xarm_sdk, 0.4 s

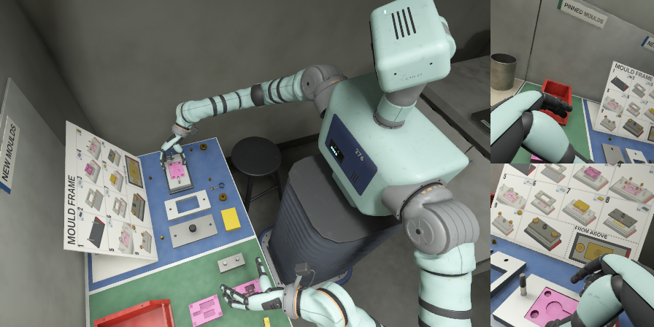R 530 -323 857, 1 55 -83, 100 -1 0, 39, tips 13 4 104, 13 76 105, 5 37 62. L 439 165 1029, 21 -87 -44, -94 -30 15, 81, tips 13 10 103, 18 -89 104, 3 -89 105. Base. Camera 512 307 1682, -23 -54 -81, -94 34 4
right.set_servo_cartesian([529.6, -322.7, 857.0, -179.9, -33.7, 89.2])
right.set_gripper_position(414)
right.move_thumb(12.7, 4.2, 104.4)
right.move_index(12.9, 75.5, 105.4)
right.move_middle(5.4, 36.5, 62.2)
left.set_servo_cartesian([438.7, 164.7, 1028.5, 161.0, -62.0, -55.4])
left.set_gripper_position(850)
left.move_thumb(12.7, 10.3, 103.3)
left.move_index(17.8, -89.0, 104.3)
left.move_middle(3.4, -89.5, 105.3)
base.move(0.0, 0.0, 0.0)

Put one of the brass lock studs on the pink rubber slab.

right.set_servo_cartesian([529.4, -324.6, 864.1, -179.9, -33.8, 89.2])
right.set_gripper_position(435)
right.move_thumb(12.6, 2.0, 104.4)
right.move_index(12.9, 77.5, 105.4)
right.move_middle(5.5, 36.5, 62.4)
left.set_servo_cartesian([438.6, 164.6, 1028.5, 160.9, -62.1, -55.3])
base.move(0.1, 0.1, 0.0)
